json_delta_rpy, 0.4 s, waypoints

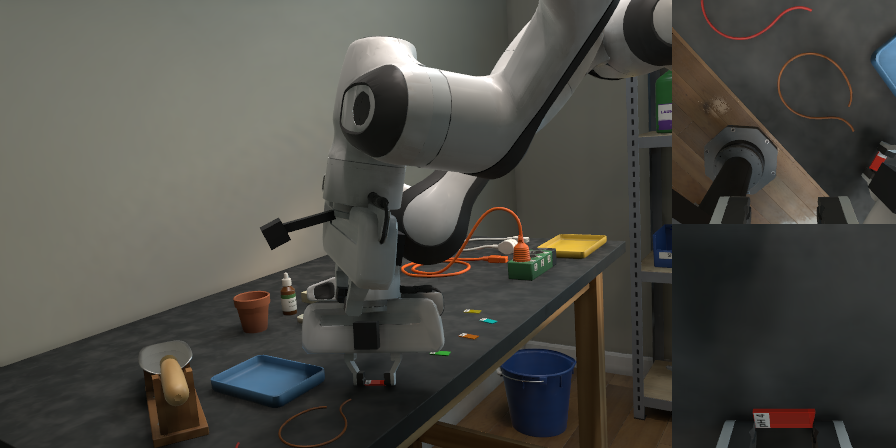R 569 14 14, -7 19 -98, -94 -33 0, 30. L 513 151 172, 18 13 -98, 68 -73 3, 35. Camera 152 728 361, 53 -83 -15, -85 -52 -9

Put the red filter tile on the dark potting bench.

{"right": {"position": {"x": -0.1, "y": -0.2, "z": -0.2}, "rotation": {"roll": 0.0, "pitch": 0.0, "yaw": 0.1}, "grip": 0.56}, "left": {"position": {"x": -0.3, "y": 0.4, "z": 0.0}}}
